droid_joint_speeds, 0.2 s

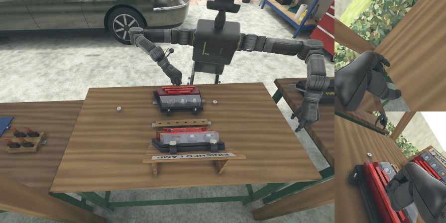R joints 113 76 -96 122 115 -44 -20, 434 -189 106, 8 26 -96, 50 82 26, 0, tips 21 44 80, 17 47 124, 6 43 74, -10 40 66, -22 38 60. L joints 128 72 -118 88 88 -53 18, 574 462 73, 0 0 -100, -100 -1 0, 47, tips 15 -5 125, 15 -89 126, 6 -43 74, -10 -40 66, -21 -39 60. Torso joints 176. Base. Camera 1200 -88 783, -62 -14 -77, -21 98 -1

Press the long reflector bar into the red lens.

[0.00, 0.00, 0.00, 0.01, 0.01, 0.01, -0.03, 1.00, 0.000, 0.000, 0.000, 0.000, 0.000, 0.000, 0.000, 0.000, 0.000, 0.000, 0.000, 0.000, 0.000, 0.000, 0.000, 0.00, 0.00, 0.00, 0.00, 0.00, 0.00, 0.00, 0.51, 0.000, 0.000, 0.000, 0.000, 0.000, 0.000, 0.000, 0.000, 0.000, 0.000, 0.000, 0.000, 0.000, 0.000, 0.000, 0.000, 0.000, 0.000, 0.00]
